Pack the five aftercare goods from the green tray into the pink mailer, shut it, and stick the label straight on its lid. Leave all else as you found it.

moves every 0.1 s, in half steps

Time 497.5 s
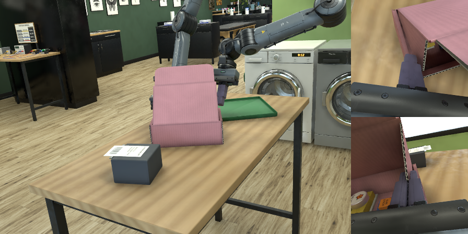C517 R476586556488504401401504512006e508517658 L532586555473584453413500550000e629510555

L506494501
L531474499
L556452493500502500540
L568442482499520496540e589494469
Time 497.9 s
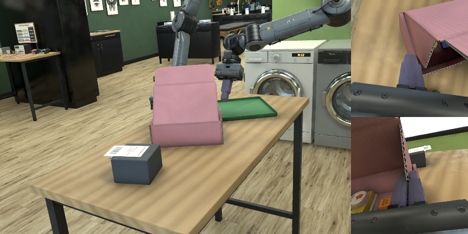C517 R475586556488504401401504512006e508517658 L537581554472584453413499550000e637510552

R502502500 L564436475497544495540e603486466
R498502500 L560434468494560493540
R496502501 L557434464496568491540
R494502499 L550434466496570493540
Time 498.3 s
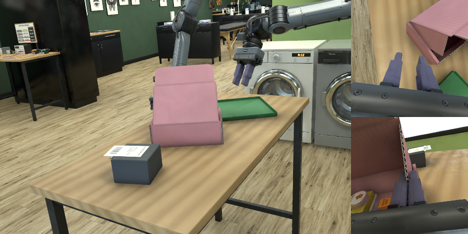C517 R475586556488504401401504512006e508517658 L552565548459584465441505581036e659506546

R492502500 L540438470497566495540
L511446477495558497533
L476458487498548500500
L437468496499536504500
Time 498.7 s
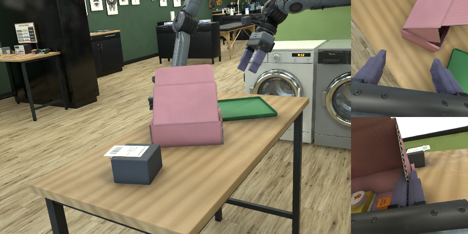C517 R474586556488504401401504512006e508517657 L554553543449584483481509598084e665499539

L408474503500526508500
L394478510503522512500
L391478509503520512500
L391478509501520512500
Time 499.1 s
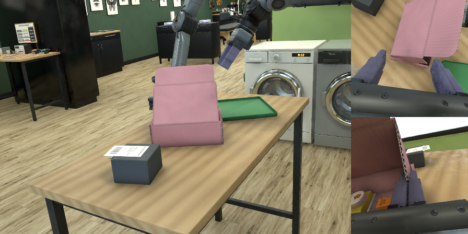C517 R474586556488504401401504512006e508517657 L532548544440580494499507600084e649498537

L397480509501518512500
L440488506500512508500
L480496501
L502502500
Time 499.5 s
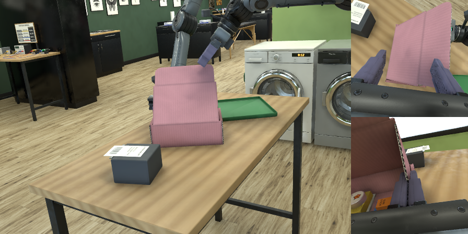C517 R474586556488504401401504512006e508517657 L517545546436576499508507599084e638497537

hold
L502500500
hold
hold
L503500497
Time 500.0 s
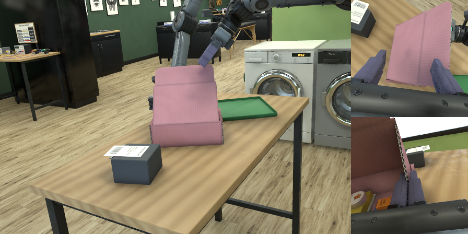C517 R474586556488504401401504512006e508517657 L517545546435576499507507599084e638497537

hold
hold
hold
L501518520
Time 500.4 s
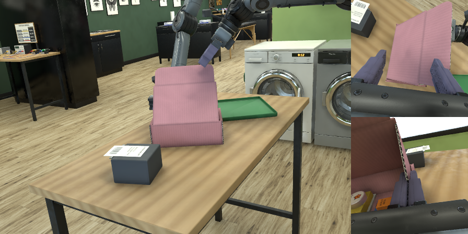C517 R474586556488504401401504512006e508517657 L518545546435576499507507599084e638497537

L503536540496498501500
L503546549494498499500
L504548542492500500500e506526525
L503558530488500501500
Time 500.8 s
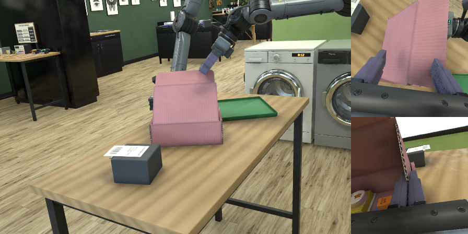C517 R474587556488504401401504512006e509517657 L518555555435576495507512599084e639502542

L502568516486500501500
L501566496486500501500
L502558481485500499500
L500552473487500499500
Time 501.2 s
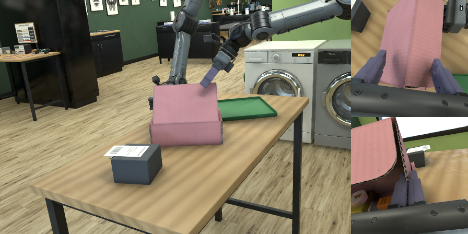C517 R474587556488504401401504512006e509517657 L518568554435575488507522597084e640504544

L499546469490500500469
L500530475
L503516485496500499500
L503512493
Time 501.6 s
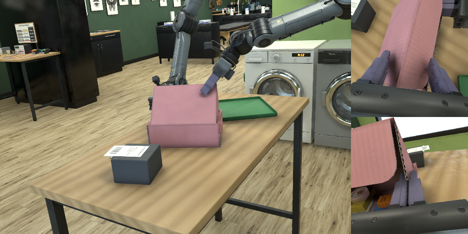C517 R474587556487504401401503513006e509517657 L518572549434573484506527596064e639504544

R502498501500498498500
hold
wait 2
L502514508505500497497
hold
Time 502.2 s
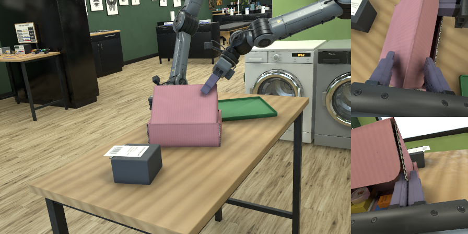C517 R474586556488503401401503512006e509517657 L518572549434573483506527596055e639504544

L502514508504502499500
L502514508504502499500
hold
R500500502500498498510
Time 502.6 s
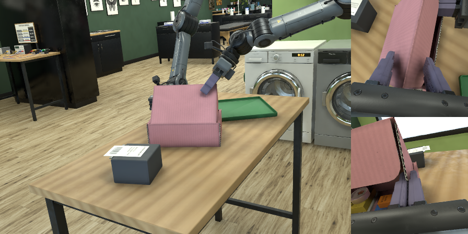C517 R474586556488503401401503512006e509517657 L518572549434573483506528596055e639504544

hold
hold
hold
hold
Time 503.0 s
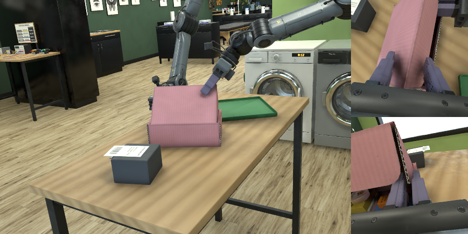C517 R474586556488503401401504512016e509517656 L518572550434573484506527596055e639504544

R502500500
R501500504
R503498524
R505496550 L501510504
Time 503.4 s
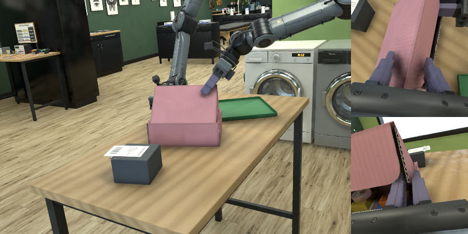C517 R475586559489503401401504512016e508517658 L518572550434573485507526596055e639504544

R497492583 L501512504500500498500
R483482603 L504516501494498499500
R460462592 L503520503488498501500
R432448569 L507530504482498500500
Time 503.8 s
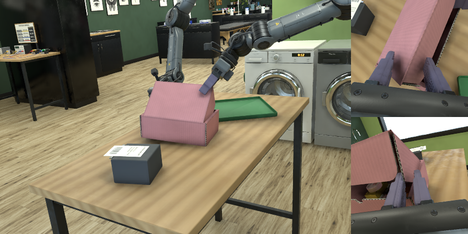C517 R471581576490504401401505511019e500512676 L516573553432571482508532594056e638505545

R436460544 L513540501477496499510
R467484524 L519544502476494495500
R494498510500502498500 L514536505477496497503e470496503
L501518506480498501500e462486496
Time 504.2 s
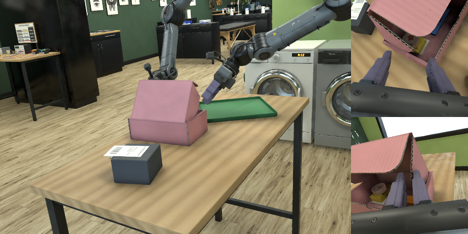C517 R465577581489504401401504512016e495507681 L519581554432566469506548588066e634505546

L498510499488498501500e475490498
R502502500
hold
hold
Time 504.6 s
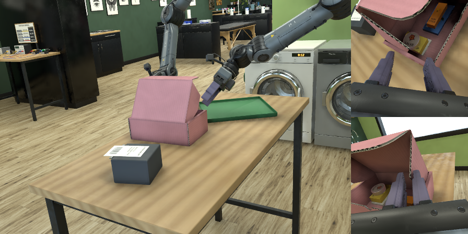C517 R465577581488504401401504512016e495507681 L518581554432565466505550586056e631504546

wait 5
L500502502
hold
hold
hold
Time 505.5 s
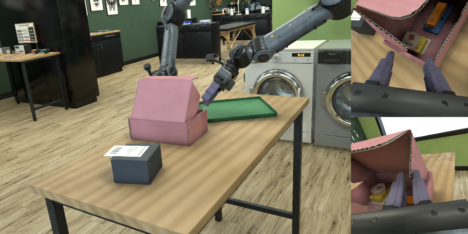C517 R465577581488504401401504512016e495507681 L518582554432565466505550586056e631504546

R497500503511518502506 L524480507e511482475
R495502503521538501500 L546458514500500500529e529470458
R493512497525544500500 L538444512510496500500e537478467
R489522488525540500500 L513434511520490499500
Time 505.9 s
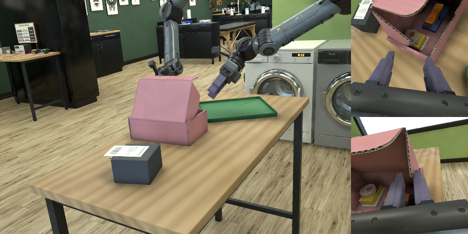C517 R464578581467516407406501534022e493504686 L525574557432566467504548588056e637500540

R482526475516524500500 L481420505529486499500
R480526468 L462410503537482500500
R486516475500502500500 L457408500541482499500
R493508487500502498478 L463414498536484498500
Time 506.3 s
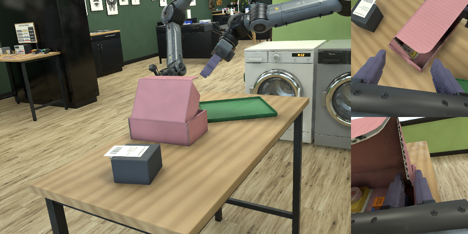C517 R461583575457522413410498544022e496508680 L520557557436572476494527596085e639502542

L479448499522490499500
R500500498500500500500
L500500500
hold
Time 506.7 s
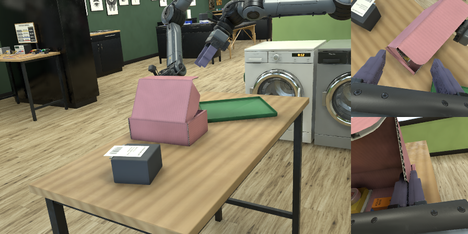C517 R460583575456522413410498545006e496508680 L516548557437576482489514598085e636504545

hold
hold
hold
R509500488498492500500
R518502473497482503500
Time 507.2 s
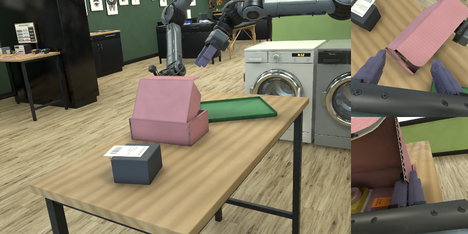C517 R461583573460521411409498541006e496508679 L516548557437576482489514598085e636504545

R524502462495476503500
R529504456494472501500
R534506451494470501500
R539506448494468501500
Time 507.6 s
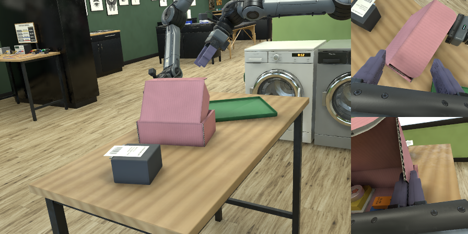C517 R467584563479516404402498521006e496510672 L516548557437576482489514598085e636504545

R543506445492466502500
R543508445492466500500
R541508447494470499500
R540508452494472499500
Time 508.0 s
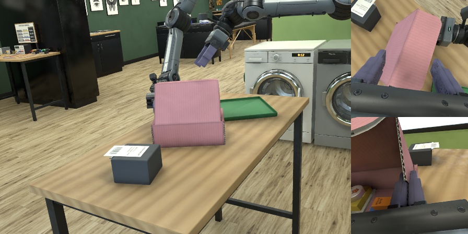C517 R476586551502511401400498497006e501513658 L516548557437576482489514598085e636504545

R535506457496474501500
R531506466498480500500
R518504481498488500500
hold
